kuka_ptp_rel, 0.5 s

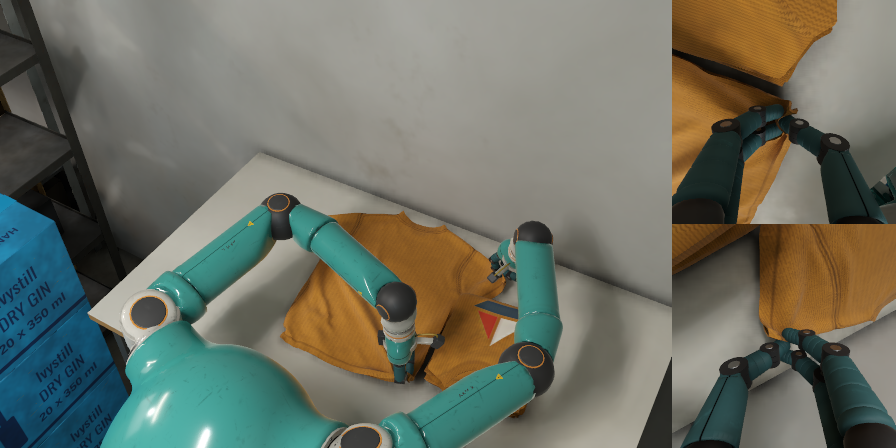R joints 108 50 -66 56 92 -67 -49, 744 -149 46, 32 32 -89, 14 92 37, 0, tips 0 -2 144, 12 6 147, -12 -3 145. L joints 125 26 -80 101 -89 84 -51, 396 -108 35, 7 -3 -100, -89 -44 -5, 0, tips 0 2 144, 12 -8 145, -12 -9 145. Torso joints 353. Camera -362 -589 1327, 55 46 -70, 60 -80 -5

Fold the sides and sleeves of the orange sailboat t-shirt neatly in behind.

L: PTP_REL {A1 0.46, A2 -1.08, A3 0.00, A4 0.92, A5 -1.17, A6 -0.37, A7 -1.50}
